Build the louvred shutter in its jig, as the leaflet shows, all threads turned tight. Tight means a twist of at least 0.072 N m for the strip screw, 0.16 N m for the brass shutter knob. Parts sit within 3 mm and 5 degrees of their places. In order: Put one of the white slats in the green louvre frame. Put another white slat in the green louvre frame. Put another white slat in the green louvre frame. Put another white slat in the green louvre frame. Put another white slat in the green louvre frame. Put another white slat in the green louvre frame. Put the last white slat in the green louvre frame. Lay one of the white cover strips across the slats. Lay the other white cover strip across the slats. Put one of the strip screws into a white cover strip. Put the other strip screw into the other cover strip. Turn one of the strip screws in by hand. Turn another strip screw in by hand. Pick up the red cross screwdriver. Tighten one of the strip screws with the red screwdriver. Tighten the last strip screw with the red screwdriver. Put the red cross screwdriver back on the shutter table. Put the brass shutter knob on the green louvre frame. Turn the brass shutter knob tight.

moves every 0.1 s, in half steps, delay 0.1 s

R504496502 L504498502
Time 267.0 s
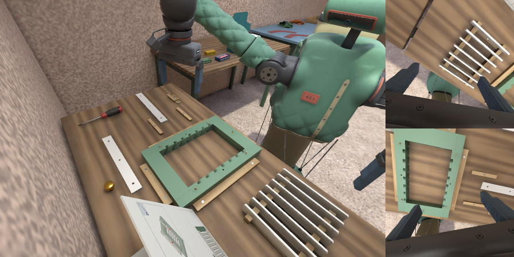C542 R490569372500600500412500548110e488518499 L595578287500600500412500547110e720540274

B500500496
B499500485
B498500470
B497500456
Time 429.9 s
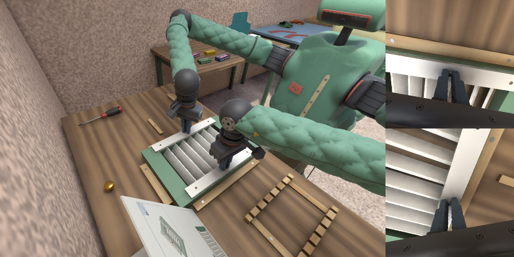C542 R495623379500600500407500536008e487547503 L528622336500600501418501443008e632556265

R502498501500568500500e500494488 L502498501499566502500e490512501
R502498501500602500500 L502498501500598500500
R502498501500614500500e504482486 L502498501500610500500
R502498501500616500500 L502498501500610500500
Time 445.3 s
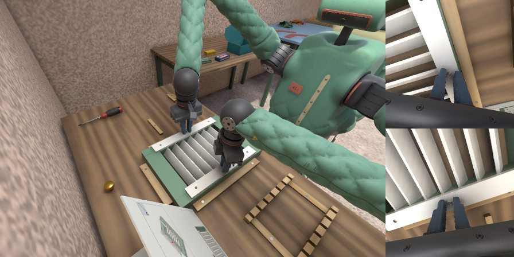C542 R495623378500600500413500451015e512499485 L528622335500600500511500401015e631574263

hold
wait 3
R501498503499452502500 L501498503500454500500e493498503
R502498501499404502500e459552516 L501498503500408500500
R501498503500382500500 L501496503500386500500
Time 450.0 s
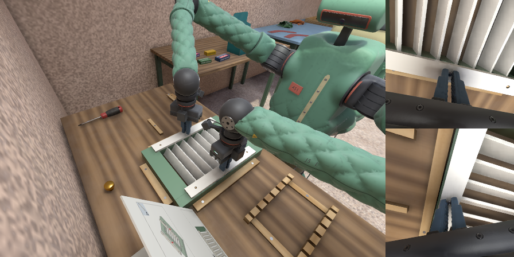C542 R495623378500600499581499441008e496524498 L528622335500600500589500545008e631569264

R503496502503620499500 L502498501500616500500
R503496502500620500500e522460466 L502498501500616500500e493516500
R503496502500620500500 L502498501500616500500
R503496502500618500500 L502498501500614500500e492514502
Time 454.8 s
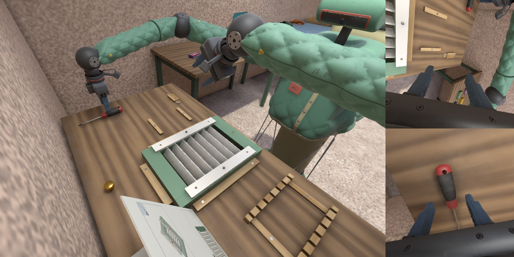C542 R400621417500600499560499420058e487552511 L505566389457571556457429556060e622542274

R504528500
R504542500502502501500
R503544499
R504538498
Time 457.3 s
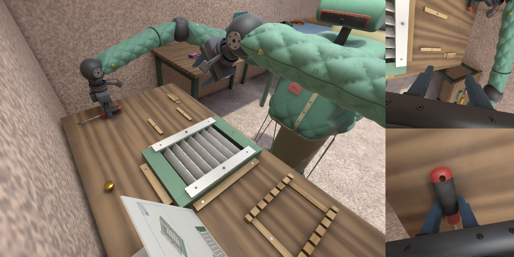C542 R401629417500600500560500420031e486557511 L505566389457571556457429556060e622542274

R522396495488536490500
R549420494486546484500
R573442490486548481500
R598462489487548480500
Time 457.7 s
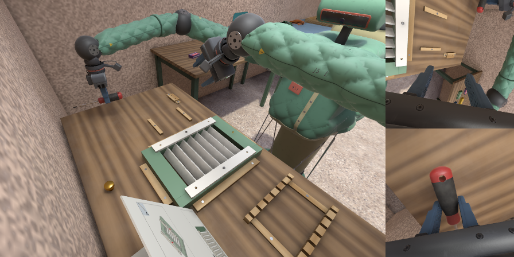C542 R408611416507599491537489408031e488549515 L505566389457571556457429556060e622542274

R609468487488546478500e513496546
R614472486488546478500e514496548
R618472484489546476500e514498548
R614474486491544473500e514504545
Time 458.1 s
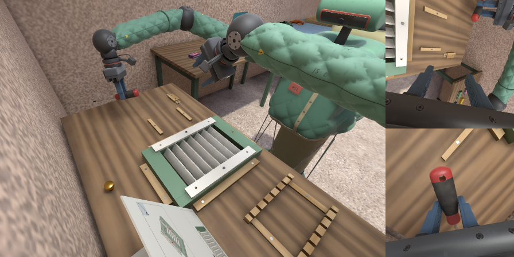C542 R429605413516596478501478403031e492547528 L505566389457571556457429556060e622542274

R614474486492544471500e513504539
R614474486494544470500e514504540
R614472486494544470500e514504538
R617472488495542468500e515504539
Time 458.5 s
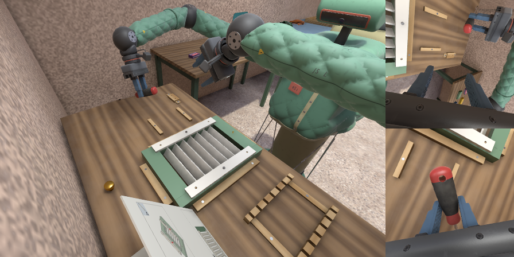C542 R452600410526590466466476409031e496546540 L505566389457571556457429556060e622542274

R617474488497542467500
R617472485498542466500
R614472486500538464500
R614472486498538463500
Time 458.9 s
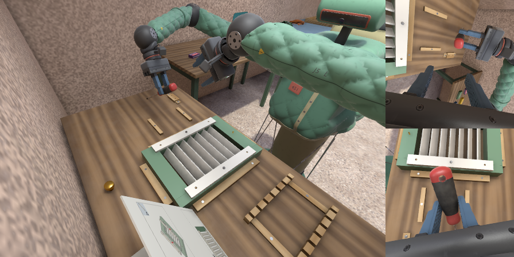C542 R478594407536581454433488427031e502547552 L505566389457571556457429556060e622542274

R607474489500534464500e513502525
R571482494501522477500
hold
hold
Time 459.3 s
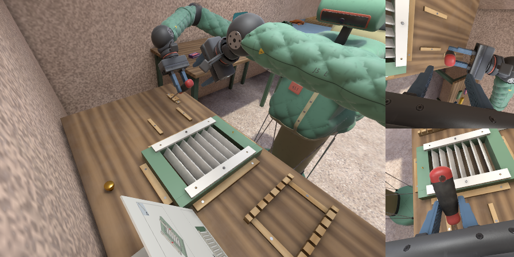C542 R493591406540575448421500439031e505546556 L506566389457571556457429556060e622542274

L501498498
hold
R504496500
hold
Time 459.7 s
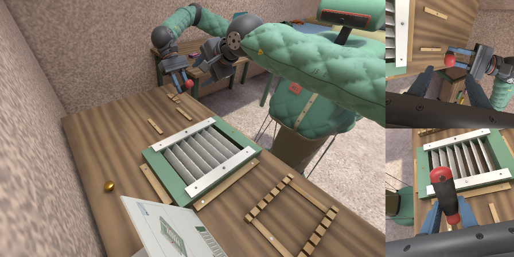C542 R492591406541575448421500439031e505546556 L505566389457571556457429556060e622543274

R506496499
hold
hold
hold
L484530525500500500493
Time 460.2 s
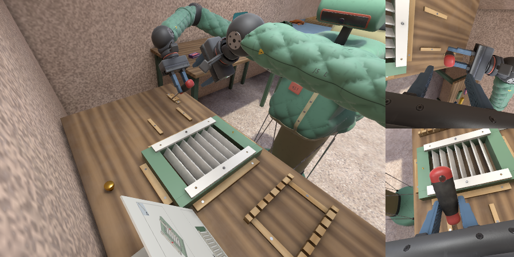C542 R493591405541575448421500439031e505546556 L505566389457571556457429556060e622543274

L465564551500500500490
R502498501 L454580563e425526535
L460568555e432524535
L471550541e445522529
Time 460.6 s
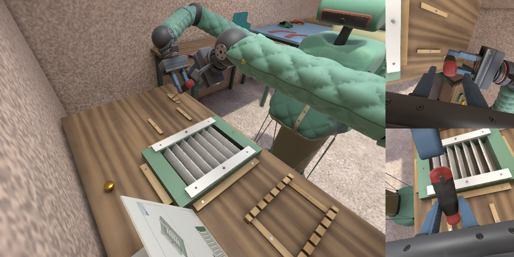C542 R493591406541575448421500439031e505547556 L499577397457571556457429556050e613545279

R506494499 L483534530e460518522
L493518515e475514513
Le484514506
hold
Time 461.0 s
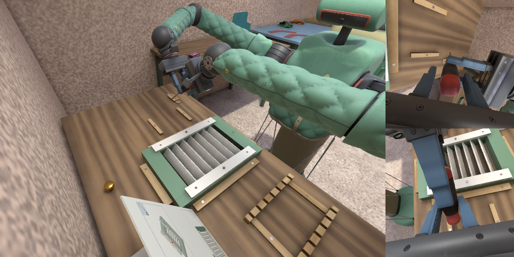C542 R493591406541575448421500439031e505546556 L494586404457571556457429556050e606547283

L503496499500500500460
L503496499500500500460
L503496499500500500460
L503496499500500500460
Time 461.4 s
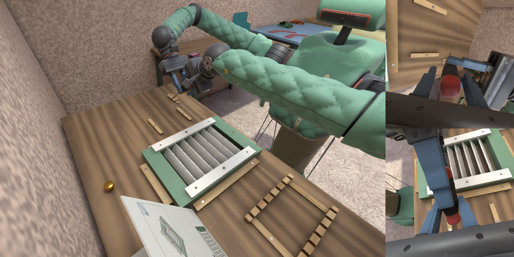C542 R493591406541575448421500439031e505546556 L494586404457571556456429556040e606547283

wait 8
L504496498
L505496496
hold
hold
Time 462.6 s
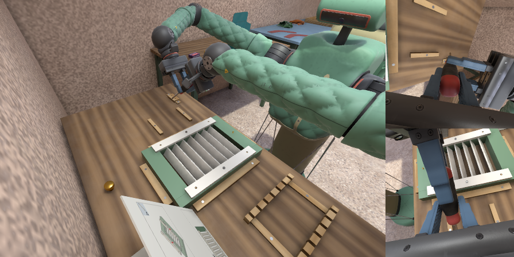C542 R493591405541575448421500439031e505546556 L494586404457571556456429556029e606547283

hold
R502496501500500500521
hold
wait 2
R494478513
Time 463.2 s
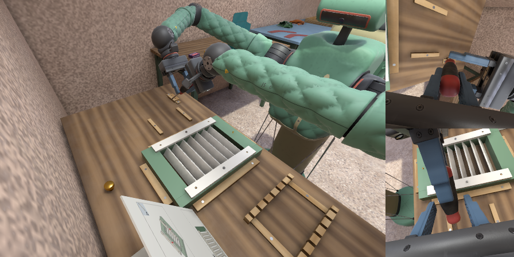C542 R493591406541575448421500439052e505546556 L494586404457571556456430556029e606547282

R474446536
R460418555 L501492491493500496500
R456412560 L500484474483500486500
R468430546 L497476460473500480500e483458530
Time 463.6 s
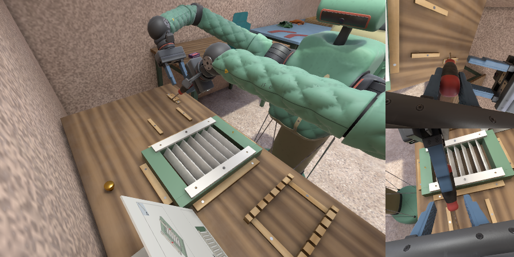C542 R486580414541575448421500439052e508547562 L494585402459574553455433558029e605544284

R486464522 L497472453469500478500e482450536
L497470453470500476500e478450541
L498472451470500476500e474454543
L497472453469500478500e472456546
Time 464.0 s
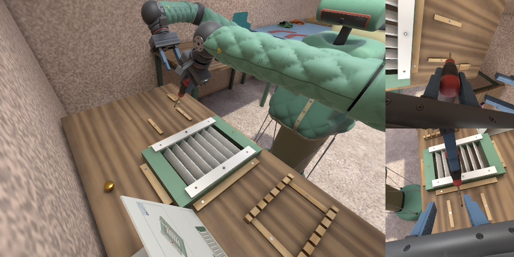C542 R483573418541575448421500439052e509547563 L493581394471588539446452569029e604535289

L497468453468500477500e472456551
L499468454469500478500e471460553
L499470454469500478500e470462554
L499476457471500479500
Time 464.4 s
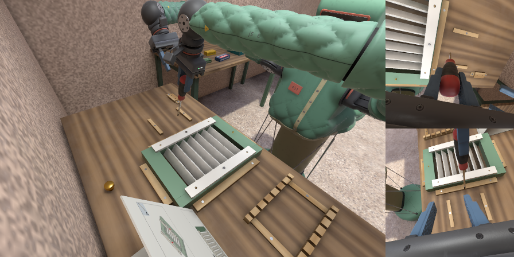C542 R483573418541575448421500439052e509547563 L492575383488598516440480578029e600523300

L501490462476500482500
L500512474482500488500
L501536484
L503538495497500498500
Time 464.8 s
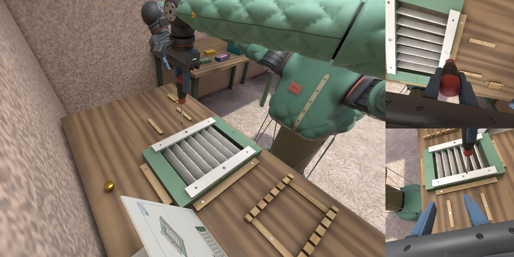C542 R483573418541575448421500439052e509547563 L491574377499600502439498579029e597520305

L504522498
hold
hold
hold
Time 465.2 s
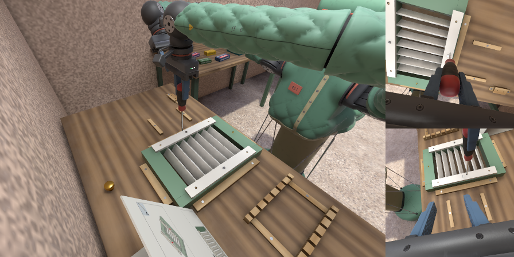C542 R483573418541575448421500439052e509547563 L491579376501600500439500579029e596522305

L511498502
L518502505e496502502
L523502505
L522502507
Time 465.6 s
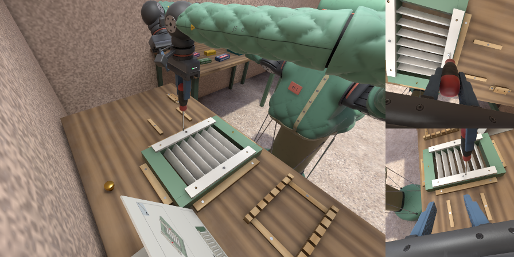C542 R483573418541575448421500439052e509547563 L493580377500600500439500579029e597521304

L514504504
L506506502
L503506499
L503506499500506500500
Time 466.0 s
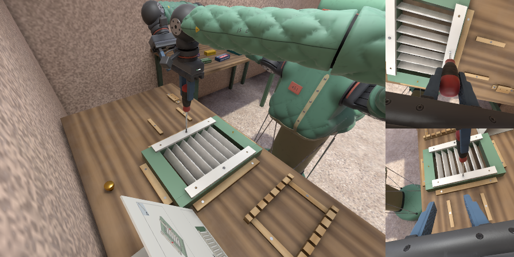C542 R483573418541575448421500439052e509547563 L495582378500600500439500579029e598521303

L504502498500540500500
L504500498500576500500e479540491
L502500497502596501500
L501500498500602500500e478544493
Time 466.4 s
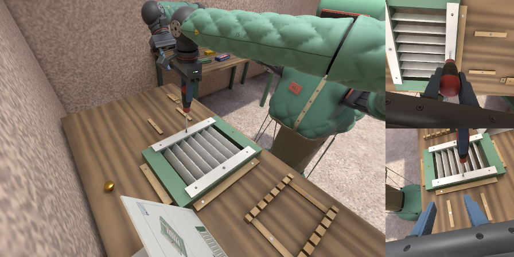C542 R483573418541575448421500439052e509546563 L495582378500600500462500592029e597525302

L501500498500602500500
L503500499500600500500e479542496
L503500499500598500500
L503500499500600500500e478540498
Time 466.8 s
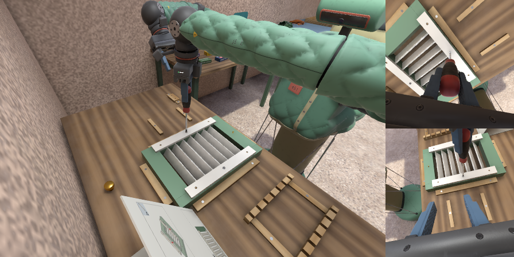C542 R483573418541575448421500439052e509547563 L495582378500600500541500591029e594534299

L500498500500600500500
L502498501500596500500e480536501
L503498499500560500500
hold
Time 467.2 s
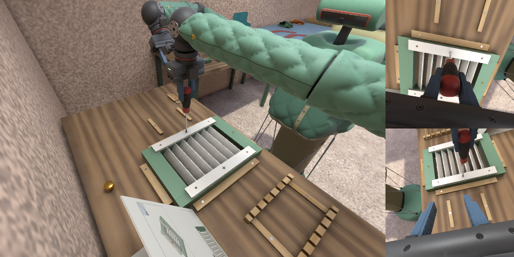C542 R483573418541575448421500439052e509547563 L495583378500600500589500545029e592539298

hold
L503498499500500500500
hold
L503498499500504500500
L502498501500530500500
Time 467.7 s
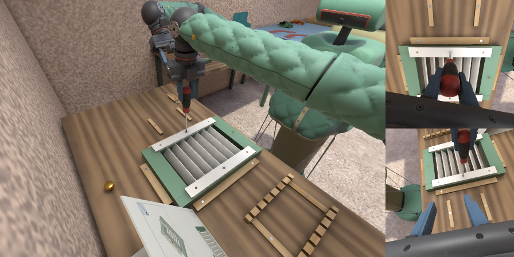C542 R483573418541575448421500439052e509547563 L495583378500600500591500541029e592540298

L502498501500558500500e483526504
L502498501502574501500
L504498500502572501500e484528502
L504498500502546501500
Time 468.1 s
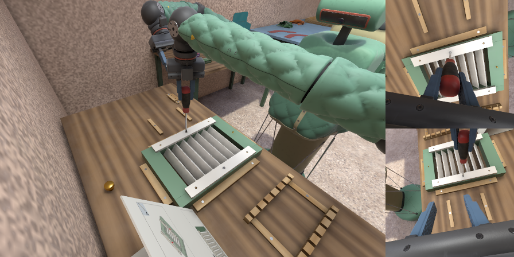C542 R483573418541575448421500439052e509546563 L494583378501600500600499502029e590544297

hold
hold
hold
L503498499500530500500
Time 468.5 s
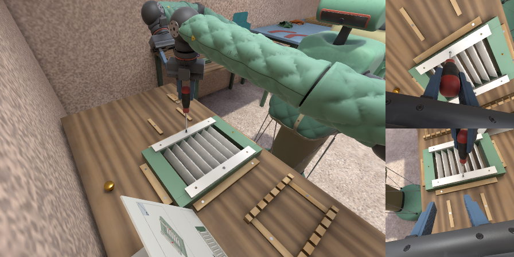C542 R483573418541575448421500439052e509546563 L494583378500600500599500488029e590544297

L502498501500562500500e485524505
L502498501501576498500
L504496500502570501500
L504496500502546501500
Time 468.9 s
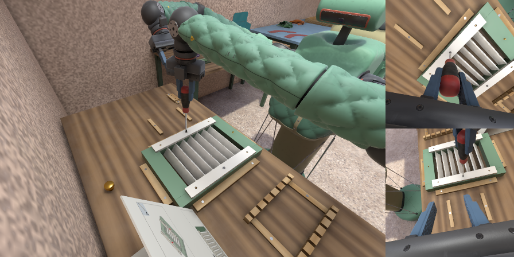C542 R483573418541575448421500439052e509546563 L494583378501600499589499455029e589547297

hold
hold
hold
hold
L503496499503530499500e491510506
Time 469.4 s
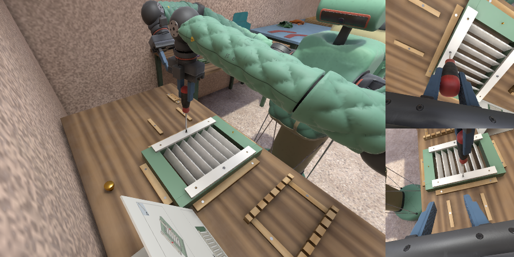C542 R483573418541575448421500439052e509546563 L494583378500600500578500438029e589549297

L504496500503560499500
L504496500502576501500
L504498500500572500500e484524506
L504498500501544498500
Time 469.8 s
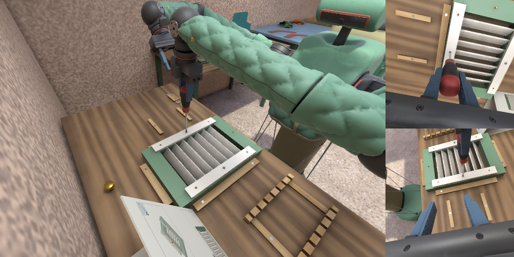C542 R483573418541575448421500439052e509547563 L494582378500600500553500415029e588551296

L504498500501518498500
hold
hold
L504498500501530498500
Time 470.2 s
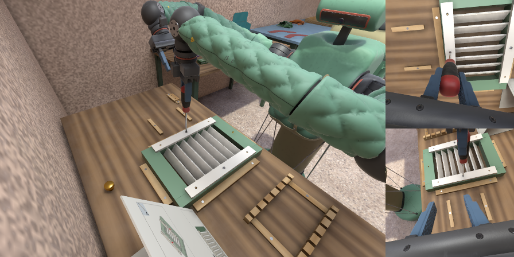C542 R483573418541575448421500439052e509546563 L494582379500600500534500406029e588552296

L504498500501560498500
L504498500501574498500e486522507
L504498500503570499500
L504498500501546498500
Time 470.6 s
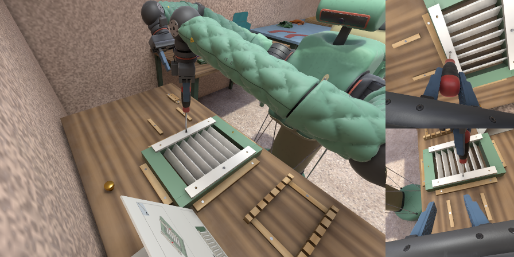C542 R483573418541575448421500439052e509546563 L495582379500600500494500400029e587555296

hold
hold
hold
L506498499500546500500e492512505
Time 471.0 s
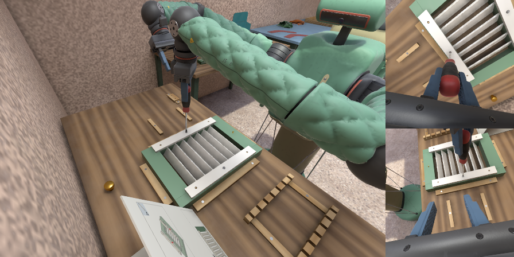C542 R483573418541575448421500439052e509546563 L495582379500600500480500402029e586556296

L506498499502584501500
L506498499501566498500
hold
hold
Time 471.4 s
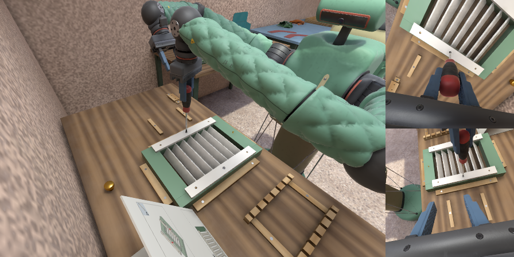C542 R483573418541575448421500439052e509546563 L495582379500600500444500417029e586558296

L504498500500500500500
hold
hold
L503498499501496498500
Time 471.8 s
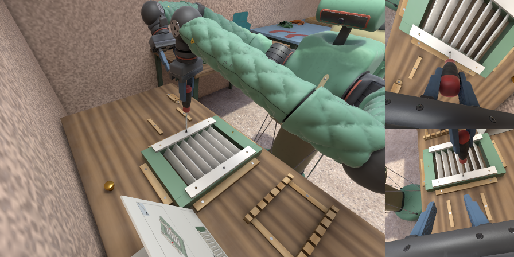C542 R483573418541575448421500439052e509546563 L495582379500600500443500418029e586558296

L503496499501492498500
L503492499
L504488500500492500500
L504488500500458500500e495490508
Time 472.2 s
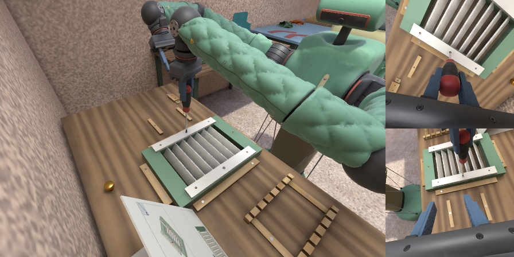C542 R483573418541575448421500439052e509546563 L495582379501600501446501416029e586558296

L503492499500418500500e497482508
L502496497500396500500e497482508
L504496498500394500500
L504496498500392500500e497484508
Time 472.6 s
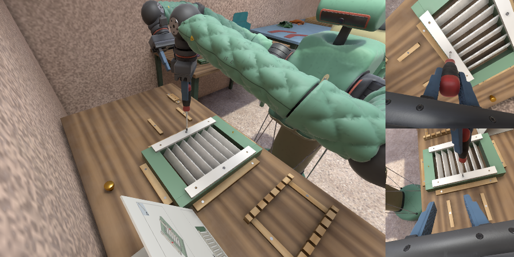C542 R483573418541575448421500439052e509546563 L495581379501600501491501400029e587554296

L502496497498392499500
L502496497497392501500e499478509
L503496499499390502500
L504496498500394500500e502478508
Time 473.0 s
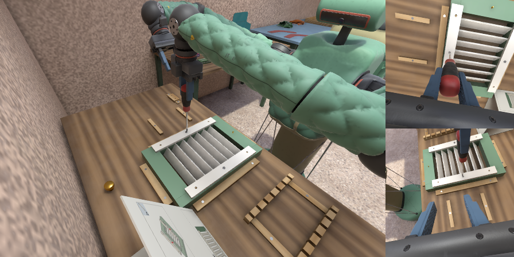C542 R483573418541575448421500439052e509546563 L495581378501600500564500423029e589549297

L504496498500390500500
L503496499500390500500e501476510
L503496499500390500500
L504496498500394500500e501476510
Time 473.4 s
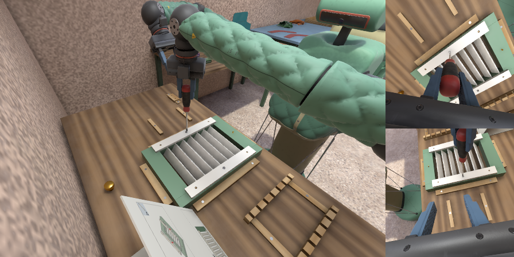C542 R483573418541575448421500439052e509547563 L495581378500600500599500490029e591543297

L504496498500394500500
L503494499500394500500e500474514
L503498499500398500500
L503500499500434500500
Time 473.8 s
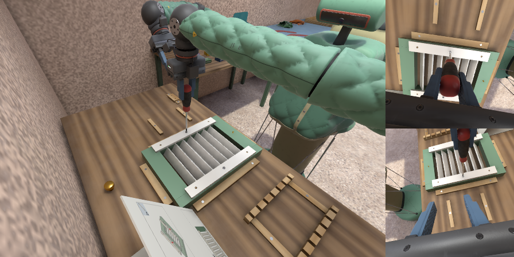C542 R483573418541575448421500439052e509547563 L495581378501600500572499569029e593535299

L503506499500476500500
L503508499
L503506499500504500500
L503504499500530500500e487518501
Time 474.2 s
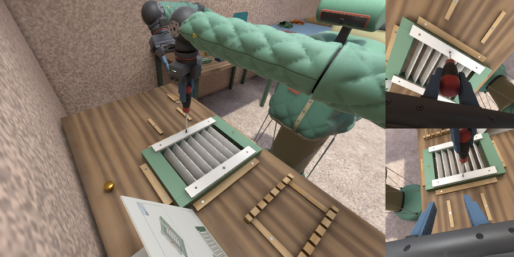C542 R483573418541575448421500439052e509547563 L495582378501600500558500582029e593535299

L503504499500560500500
L501504498500574500500e483532501
L501504498502574501500
L503504499502546501500
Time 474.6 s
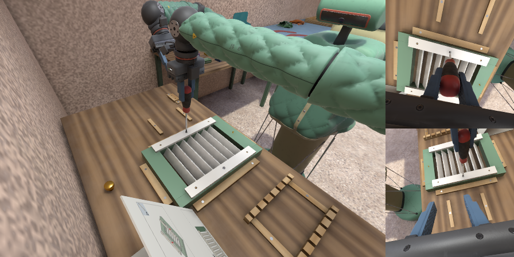C542 R483573418541575448421500439052e509546563 L495582378501600500581500558029e592538298

L503504499500520500500
hold
hold
L502504501500532500500
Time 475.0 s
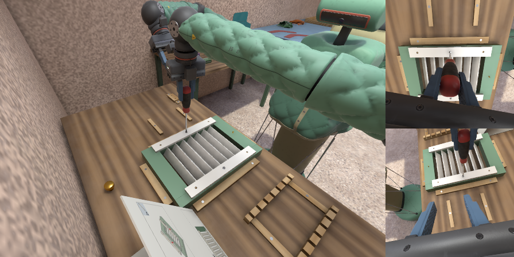C542 R483573418541575448421500439052e509547563 L495582378501600500592499540029e592540298

L502504501500562500500e484528502
L502502501502576501500
L503502499502572501500e488526500
L503502499502548501500
